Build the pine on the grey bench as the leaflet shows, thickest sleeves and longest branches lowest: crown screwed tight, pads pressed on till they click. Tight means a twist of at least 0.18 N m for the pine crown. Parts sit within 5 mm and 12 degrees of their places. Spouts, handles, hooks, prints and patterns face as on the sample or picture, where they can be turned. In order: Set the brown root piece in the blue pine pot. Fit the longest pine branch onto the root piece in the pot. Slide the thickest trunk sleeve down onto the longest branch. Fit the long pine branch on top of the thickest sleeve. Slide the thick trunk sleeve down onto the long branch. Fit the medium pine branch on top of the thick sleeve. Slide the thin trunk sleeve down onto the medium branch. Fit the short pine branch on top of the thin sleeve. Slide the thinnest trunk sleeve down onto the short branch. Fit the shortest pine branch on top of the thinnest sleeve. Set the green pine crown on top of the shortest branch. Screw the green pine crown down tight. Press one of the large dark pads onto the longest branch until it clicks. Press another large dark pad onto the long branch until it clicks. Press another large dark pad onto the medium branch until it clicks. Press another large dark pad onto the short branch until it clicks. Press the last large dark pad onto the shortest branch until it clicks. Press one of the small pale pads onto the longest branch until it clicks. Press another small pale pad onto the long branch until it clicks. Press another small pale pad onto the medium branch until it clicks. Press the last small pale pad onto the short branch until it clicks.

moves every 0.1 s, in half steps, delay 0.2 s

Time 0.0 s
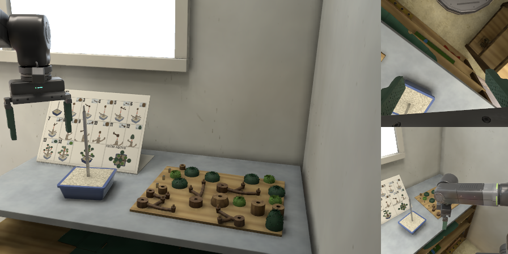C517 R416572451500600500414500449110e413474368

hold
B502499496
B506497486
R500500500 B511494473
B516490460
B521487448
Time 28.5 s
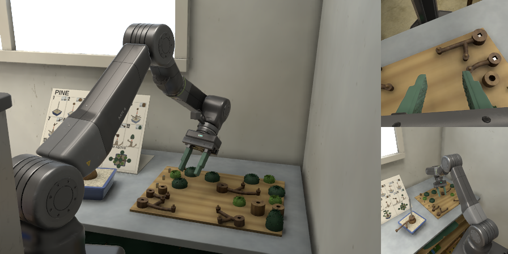C517 R508618501464573442415500552048e478522478

R607510462500472500500
R607510462499470497500
R607510462499470497500
R603508464501476498500
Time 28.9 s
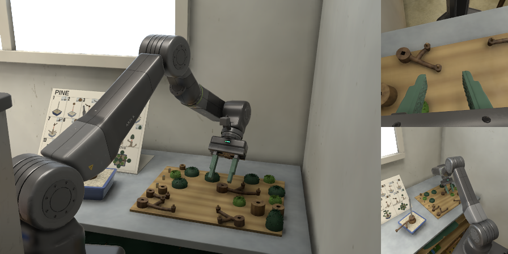C517 R532621492477573436406500534048e488528476

R594508468500482500500
R571506475500488500500
R544504485
R519500492
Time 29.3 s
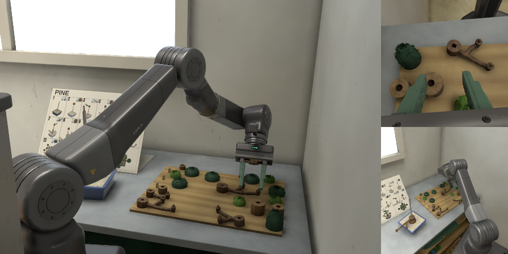C517 R551622486485573433402499521048e497535474

hold
hold
hold
hold
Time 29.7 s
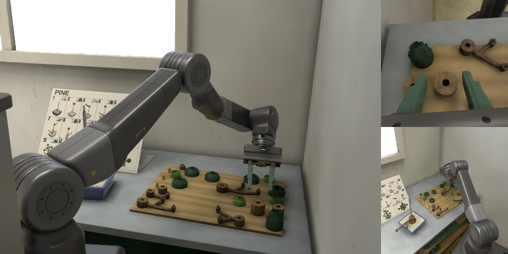C517 R554623485486573433402499520048e498537474

hold
R497498498
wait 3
R497510493
R495526485
R495548485
R496562491
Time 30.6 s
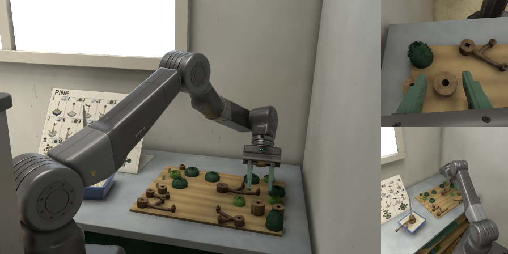C517 R554624484486573433402499520048e498537474

R498558496
R499538497
R498518499
hold
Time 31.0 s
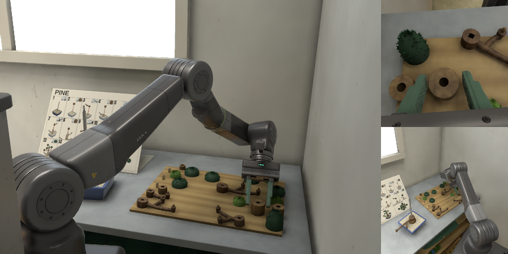C517 R553636483486573433402499520048e500543475

hold
R499498497501500498488
hold
hold
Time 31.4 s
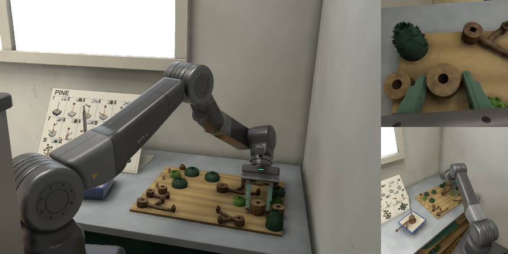C517 R553638483486573433402500520048e500543475

hold
hold
hold
hold
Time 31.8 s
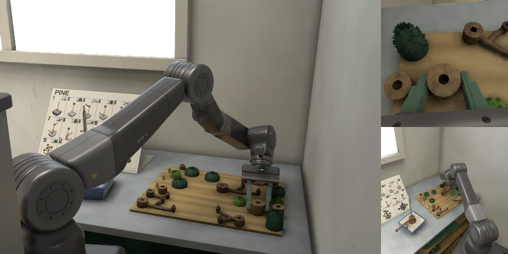C517 R553638483486573434402500520040e500543475

R498498499500500500494
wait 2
R497484498
R497466498
R494444499
R486430501
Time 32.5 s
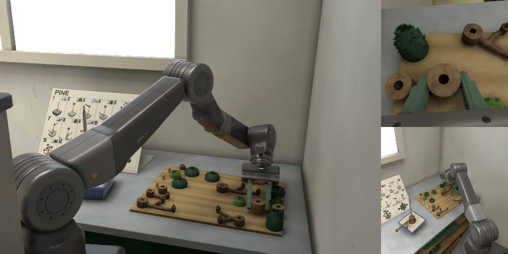C517 R553635483486573434402500520040e500541475

R464418506500506500500
R438414510499514502500
R417420513500524500500
R405430518500532500500
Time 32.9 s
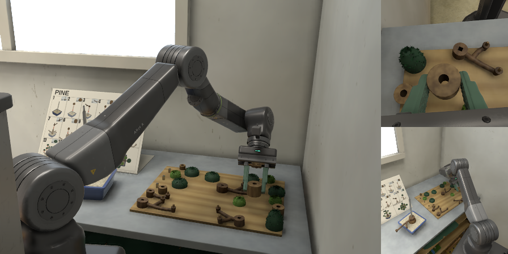C517 R546618484483573434403500524040e494529472

R399436521499536502500
R395442523499536502500
R392446524500538500500
R391448526500538500500
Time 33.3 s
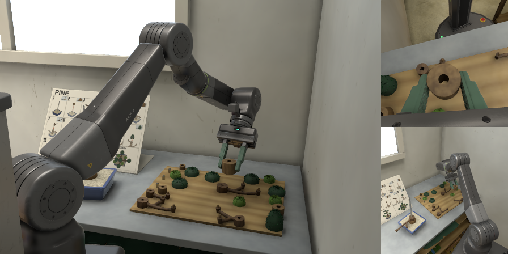C517 R525605489468573440412500547040e484516469

R391450526500538500500
R392452528501538503500
R392454528501538503500
R392454528500538500500
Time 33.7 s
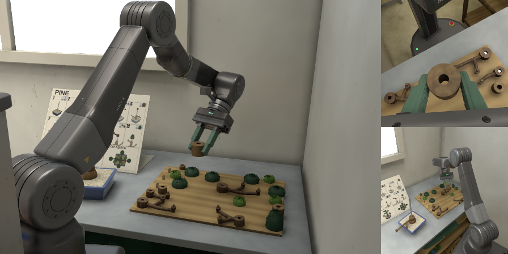C517 R503594495453574451428500569040e474505464

R390454527500538500500
R390454527502538501500
R392454528502538501500
R394454529500538500500
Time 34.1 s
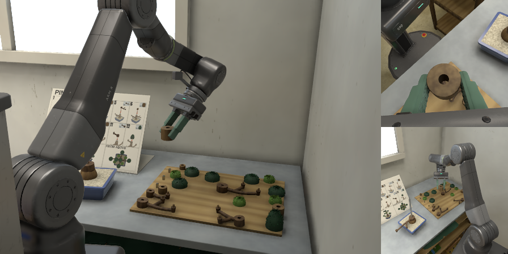C517 R480585501442574465449500586040e464495457

R394454529500538500500
R394452529502538501500
R395450528502538501500
R397452527500538500500
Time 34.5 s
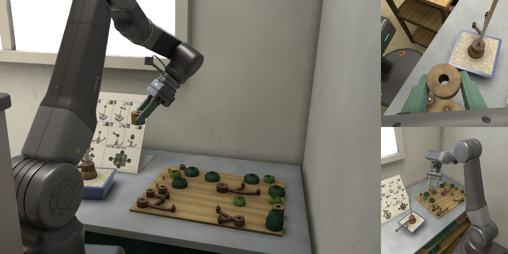C517 R457575507435574483474500597040e453486447

R402452527500530500500
R410456525502522501500
R430466519502514501500
R456476511
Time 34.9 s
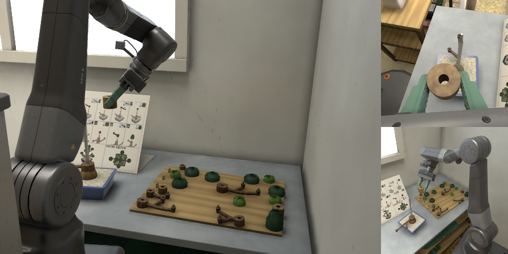C517 R437565513433574497496500600040e443480437

R478488505
hold
hold
hold
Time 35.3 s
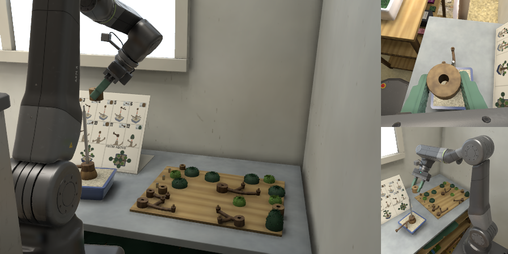C517 R430562515432574499499500600040e441480435

hold
hold
R502500497
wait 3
R486500503
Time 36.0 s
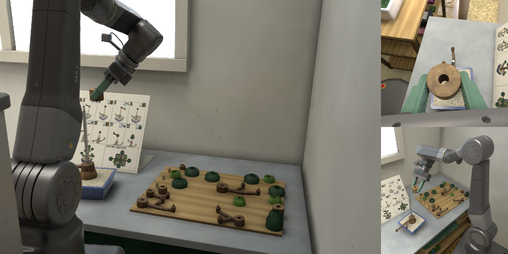C517 R431562515432574499499500600040e441480435

R472504509
R457512514
R450518514
R461522511
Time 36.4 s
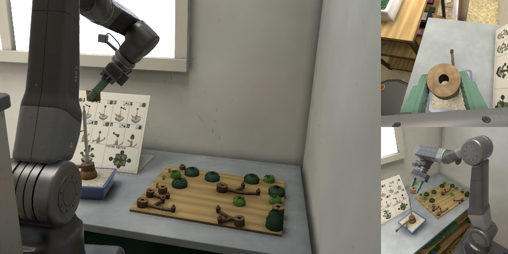C517 R426564517432574499499500600040e440480436

R476524504
R490526501
R498528499
R501534498
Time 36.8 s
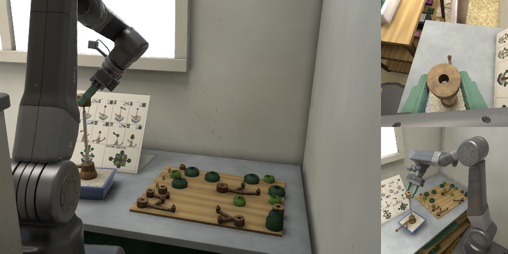C517 R419569519432574499499500600040e438481439

R499540497
R499556497
R501574498
R501584498
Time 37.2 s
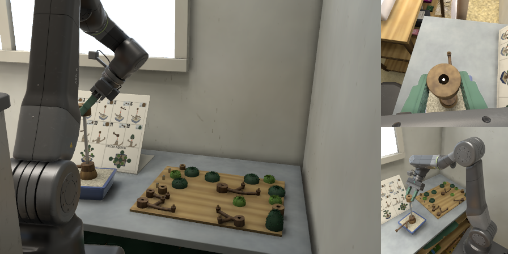C517 R419579519432574499499500600040e439483444

R499584497
R499584497
R501584498
R501584498
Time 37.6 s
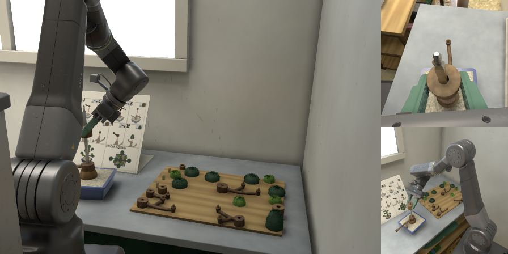C517 R419597519432574499499500600040e440489454

R499578497
R499558497
R501536498
R501516498
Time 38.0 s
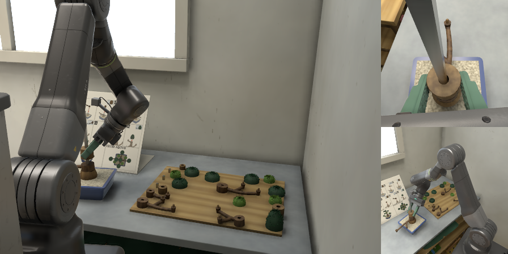C517 R419614519432574499499500600040e441496465

hold
hold
hold
hold
hold
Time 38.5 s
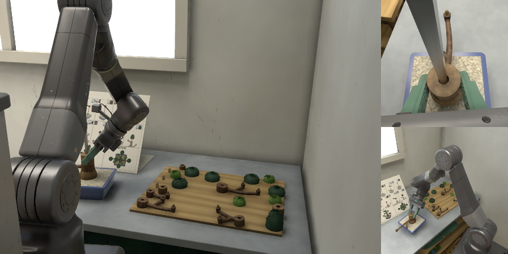C517 R420616519432574499499500600040e442497466

hold
hold
R500498500500500500510
hold
R501500498
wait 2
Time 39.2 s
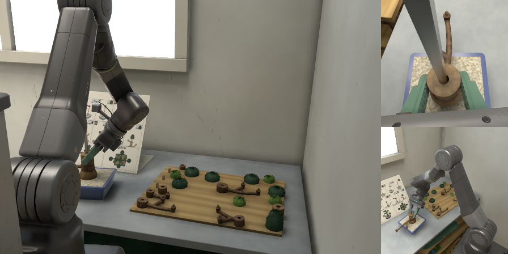C517 R419616519432574499499500600042e442497466

hold
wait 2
R513492498
R532484498500500500503
R561478499
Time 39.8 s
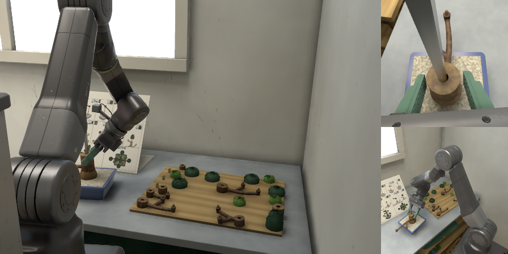C517 R420616519432574499499500600050e442497466

R584478499
R600486500499502502500
R608496499499504502500
R610504499
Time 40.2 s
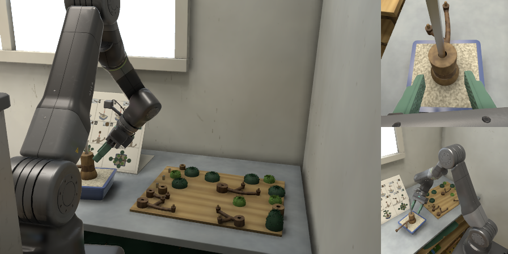C517 R434612519432573499499500600053e451497465

R609510498502504501500
R608512499
R609512498500504500500
R609512498499504502500
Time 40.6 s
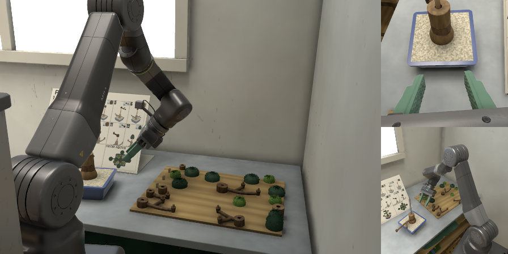C517 R458613519431572502502500600053e464502466

R609512498499504502500
R609512498500504500500
R606512498502504501500
R606512498502504501500
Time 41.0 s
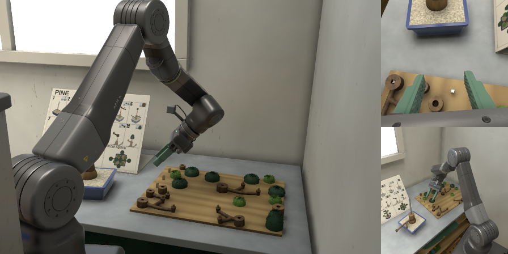C517 R482616519430572503505500600053e478510467

R606514498500504500500
R607514497500504500500
R607512497500504500500
R603512496
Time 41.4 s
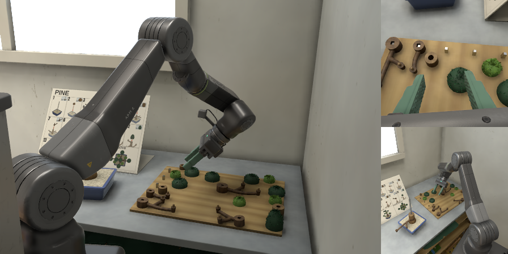C517 R506619519430571505508500600053e492521468

R593512497
R568510499
R543504498
R520500498
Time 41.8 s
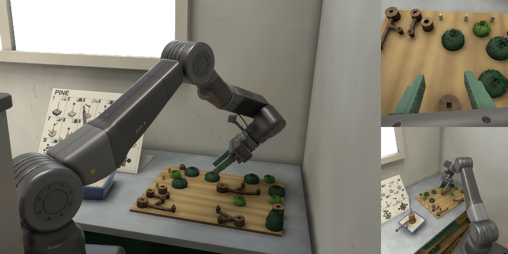C517 R528622518430571506509500600053e503534467

hold
hold
hold
hold
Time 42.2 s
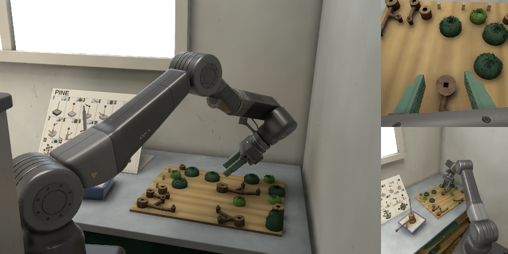C517 R532622518430571506509500600053e504536467

hold
R497498498
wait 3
R491510499500502500500
R484526500
R484548500
R490564501
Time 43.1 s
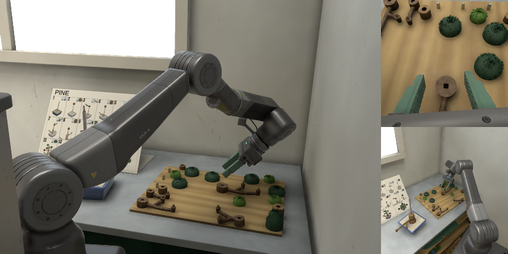C517 R530625518430571507510500600053e504536468

R496558500
R497538498
R498516496
R498504499
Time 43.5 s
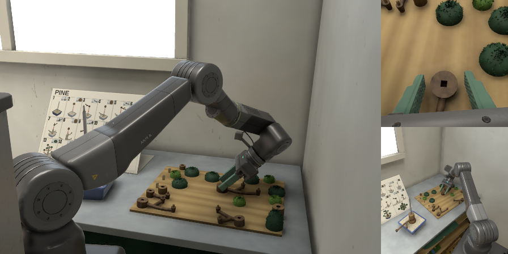C517 R529637519430571507510500600053e506543470

hold
R498498499500500500480
hold
hold
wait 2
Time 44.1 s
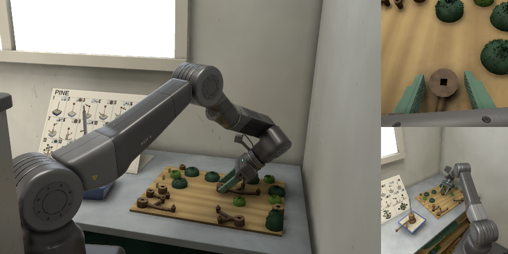C517 R529637519430571507510500600053e506543470

hold
hold
hold
R497484498500500500495
R497470498
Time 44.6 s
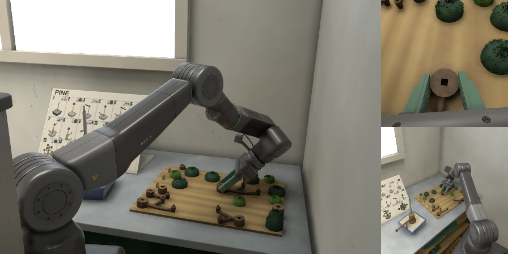C517 R529637519430571507510500600037e506543470

R497448498
R489434498
R471420499
R447416499
